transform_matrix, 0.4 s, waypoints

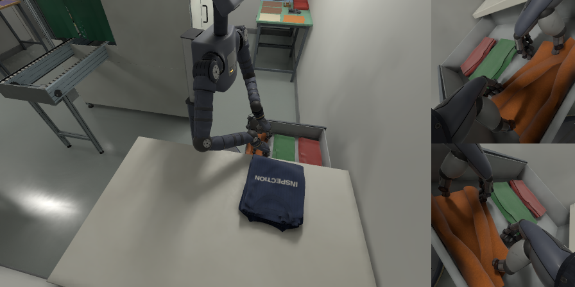R 389 -151 718, -10 -2 -100, 82 56 -9, 48, tips 15 14 124, 21 78 126, 4 77 125, -13 73 122, -28 75 109. L 360 10 718, -9 -2 -100, -97 23 9, 70, tips 15 -4 125, 21 -89 126, 4 -89 125, -12 -90 122, -27 -92 108. Base. Camera 463 -1023 1767, -26 60 -75, 92 39 -1
right matrix: -0.560 0.823 -0.097 0.389 0.828 0.560 -0.020 -0.151 0.038 -0.092 -0.995 0.718; gripper: 0.048; thumb: 0.015 0.014 0.124; index: 0.021 0.078 0.126; middle: 0.004 0.077 0.125; ring: -0.013 0.073 0.122; little: -0.028 0.075 0.109
left matrix: -0.231 -0.968 -0.094 0.360 -0.972 0.234 -0.018 0.010 0.040 0.087 -0.995 0.718; gripper: 0.070; thumb: 0.015 -0.004 0.125; index: 0.021 -0.089 0.126; middle: 0.004 -0.089 0.125; ring: -0.012 -0.090 0.122; little: -0.027 -0.092 0.108
base: 0.000 0.000 0.000

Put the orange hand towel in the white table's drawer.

right matrix: -0.535 0.840 -0.089 0.395 0.844 0.536 -0.016 -0.152 0.034 -0.084 -0.996 0.719; gripper: 0.046; thumb: 0.015 0.015 0.124; index: 0.021 0.077 0.126; ring: -0.013 0.072 0.122; little: -0.028 0.074 0.109
left matrix: -0.206 -0.974 -0.094 0.364 -0.978 0.208 -0.015 0.012 0.034 0.089 -0.995 0.718; thumb: 0.015 -0.005 0.125; index: 0.020 -0.089 0.126; middle: 0.004 -0.089 0.126; little: -0.027 -0.091 0.108
